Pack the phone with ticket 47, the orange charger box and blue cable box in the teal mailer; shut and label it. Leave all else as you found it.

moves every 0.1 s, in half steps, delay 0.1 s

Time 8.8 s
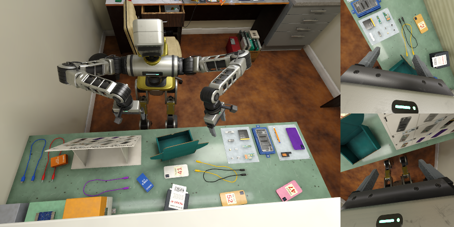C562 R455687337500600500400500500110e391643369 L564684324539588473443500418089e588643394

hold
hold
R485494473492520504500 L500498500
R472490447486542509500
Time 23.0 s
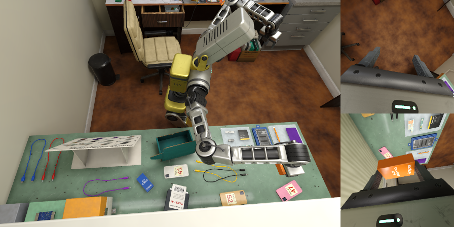C562 R639678284540591505482502598083e560663289 L666684484533588534572500431089e601643520

B543502554
B537501546
L500498498 B530501538
R496498498 B523501529
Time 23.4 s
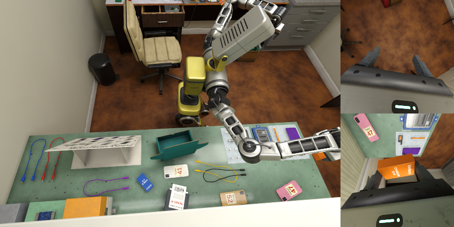C562 R677678300539591512467502594083e596663291 L672684501527588539582500443089e602643526

B515500519
R496498498 B507500510
L498498498 B502500501
R496498498 L498500498 B500500493
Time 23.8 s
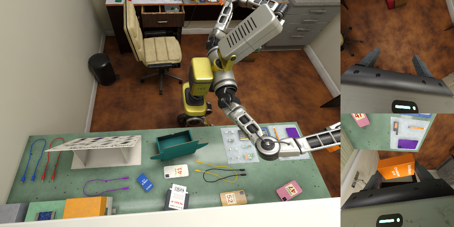C562 R688677306538591514462502593083e604663293 L674684507525588540585500447089e602643528

B501500487
B502500481
B503500475
L502500500 B503500470
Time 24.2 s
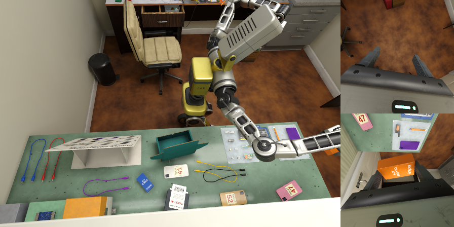C562 R683677300539591512467502594083e597663291 L678684502527588539582500443089e609643525

R498500498 B504500464
B504500458
L500500498 B504500453
R500500500500502500500 B505499448
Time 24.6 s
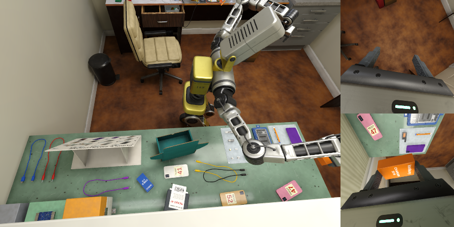C562 R670677287540591507478502598083e583663288 L690684488531588536575500434089e625643519

B505499443
B506500439
R498500500 B506500435
L500500500 B506500431
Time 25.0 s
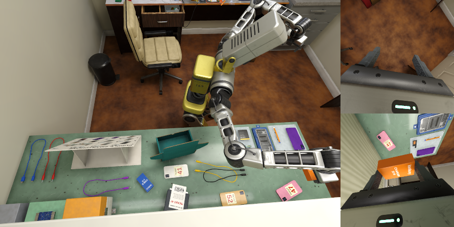C562 R647677270541591499497502600083e561663287 L703684464537588530562500422089e646643506

B506499427
B507499425
B507500423
R500500500 B507500420
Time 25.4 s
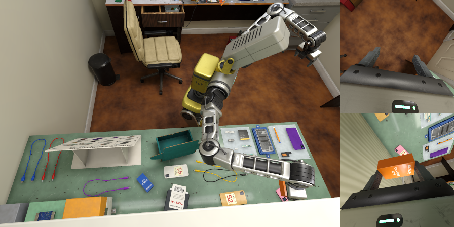C562 R615678255540591490520502598083e534663291 L713684431543588520543500410089e667643485

B507499418
L500498498 B508499418
B508500418
B508500417
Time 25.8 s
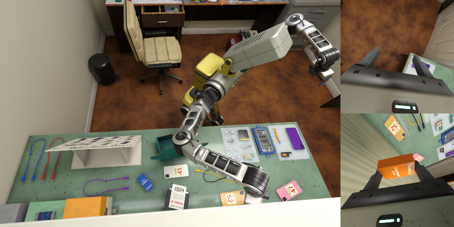C562 R576678248536591480544502590083e507663303 L716684393547588509518500402089e685643456

R500498502 B507499417
B507499418
B507499419
B507500421
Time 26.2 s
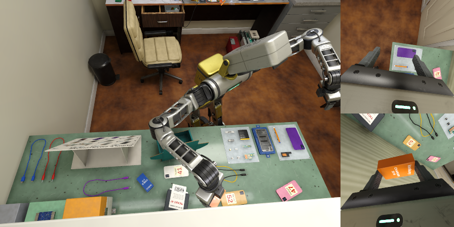C562 R536678251530591472565502576083e484663322 L708684356547588497493500400089e695643424

B507500423
L500500502 B507500426
B507499429
B506499432
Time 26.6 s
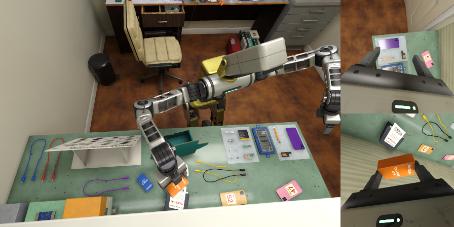C562 R502677262522591466581502558083e468663343 L694684324545588486469500405089e697643394

B506500435
B505500440
B505500445
B505500449
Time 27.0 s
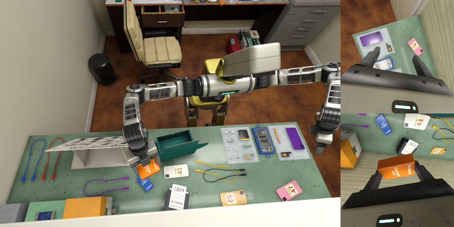C562 R476677278515591462591502541083e458663363 L676684301542588477451500413089e693643370

B504500454
R502500498 B504499460
L502500502 B503499465
B503500471
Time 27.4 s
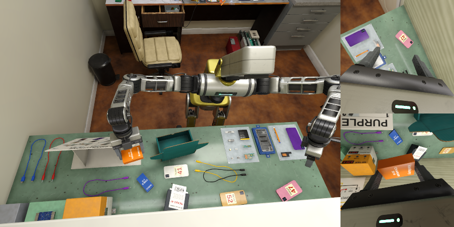C562 R458678293509591460596502527083e454663377 L659684286538588471439500421089e687643354

B502500477
R502498500 B501500483
R502498498 L502500502 B501500489
B501500495
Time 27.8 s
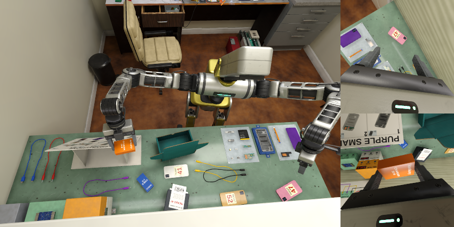C562 R453677299507591460598502522083e453663383 L653684281536588469435500424089e685643348

hold
hold
hold
hold
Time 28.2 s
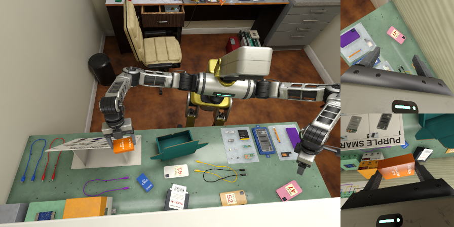C562 R452677299507591460598502522083e453663383 L653684281536588469434500425089e685643348

L518538487502482512500
L535574473503466524500
L543586466503460528500e525558479
L543582466503460530500
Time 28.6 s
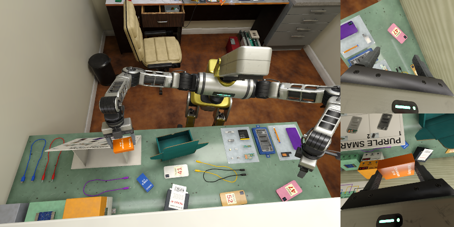C562 R452677299507591460598502522083e453663383 L658694277530592476448495415089e688651344

L541582466503460530500e519558483
L541580466503460528500e515552485
L543580466503460528500
L541580466503460528500
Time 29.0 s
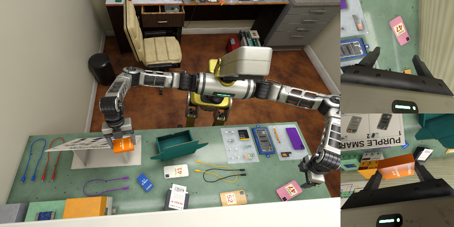C562 R452677299507591460598502522083e453663384 L667712269514598486479489403089e692662341

L539582467503462528500
L537582465503462528500
L535582467503460528500
L531584471503460528500
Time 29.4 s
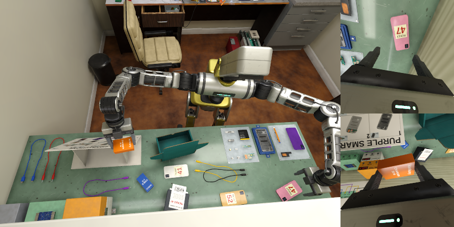C562 R452677299507591460598502521083e453663384 L676731262496600491512492401089e691671336

L523590477503460528500
L515586483503464526500
L506552490501478516500
L500516496
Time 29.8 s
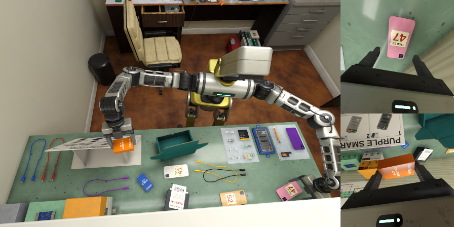C562 R452677299507591460598502522083e453663384 L681750257479597491540500408089e689680333

hold
hold
L502526504
L500552504
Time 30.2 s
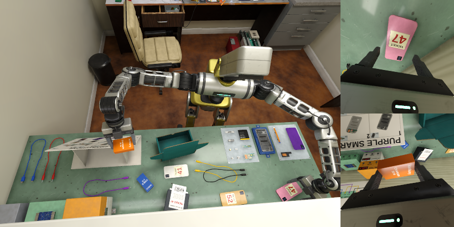C562 R452677299507591460598502522083e453663384 L680750257478597489541499409089e689681333

L500554504
L500540502
L500522502
Le494496494
